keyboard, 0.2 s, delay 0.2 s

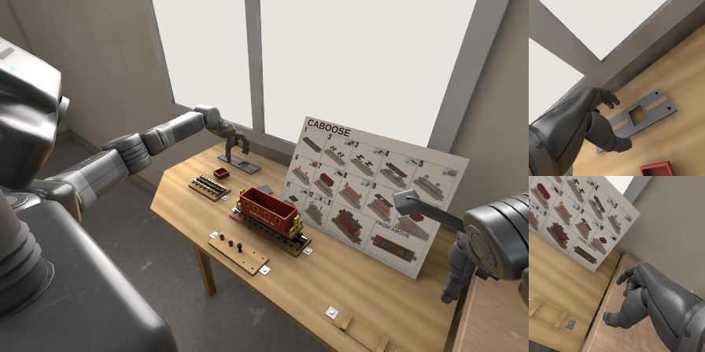R 286 389 266, 0 100 0, 64 0 77, 41, tips 15 8 124, 15 85 125, 7 43 74, -10 40 66, -22 39 60. L -127 544 948, 0 100 0, -67 0 -75, 71, tips 15 -4 125, 24 -90 126, 6 -90 125, -10 -40 66, -21 -40 60. Base. Camera 586, -2 56 82, 100 3 0

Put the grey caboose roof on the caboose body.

L> f10 x3 thumb 0 -2 0 index 0 2 0 middle 0 4 0
